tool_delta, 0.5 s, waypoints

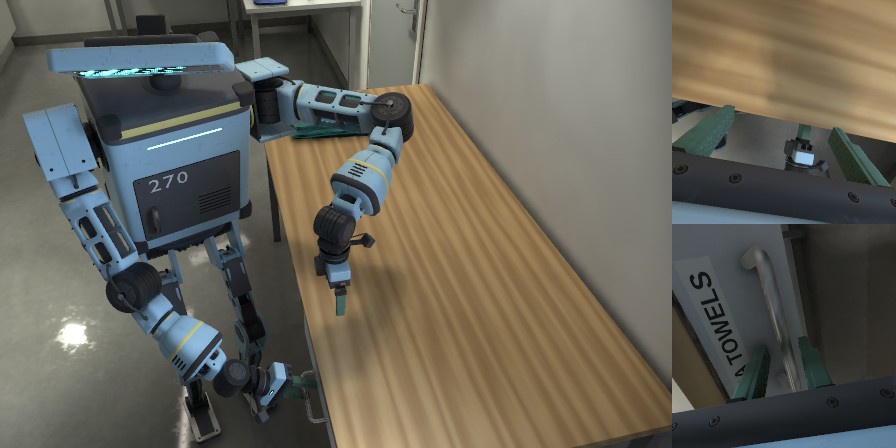R -66 1211 806, 85 50 19, -49 87 -11, 34. L 0 968 911, 0 100 0, 22 0 -98, 108. Base. Camera 1893, 0 64 77, 100 0 0

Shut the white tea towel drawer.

R501501461500500500507 L500500500 B500500500
